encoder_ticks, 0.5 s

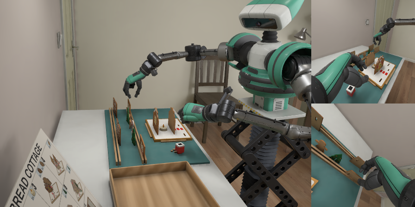R joints 81 52 -80 94 48 -69 43, 607 -268 946, 0 -21 -98, 100 1 0, 19, tips 15 30 125, 24 63 125, 6 64 125, -10 40 66, -21 39 59. L joints 5 57 -9 120 101 -45 -5, 423 133 967, -10 -69 -72, -85 44 -30, 19, tips 15 -30 124, 23 -64 126, 7 -64 125, -10 -40 66, -22 -39 60. Torso joints 274. Base. Camera 788 1154 1387, -20 -93 -32, -98 20 5
2968,2642,1141,3112,2590,1266,2535,19,15,30,125,24,63,125,6,64,125,-10,40,66,-21,39,59,2108,2694,1947,3414,3194,1535,1989,19,15,-30,124,23,-64,126,7,-64,125,-10,-40,66,-22,-39,60,274,0,0,2048

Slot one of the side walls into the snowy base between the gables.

2964,2637,1116,3054,2594,1323,2512,19,15,30,125,24,63,125,6,64,125,-10,41,66,-21,39,59,2108,2695,1947,3414,3194,1535,1989,19,15,-30,124,23,-63,125,6,-63,125,-10,-40,66,-21,-39,59,274,0,0,2048
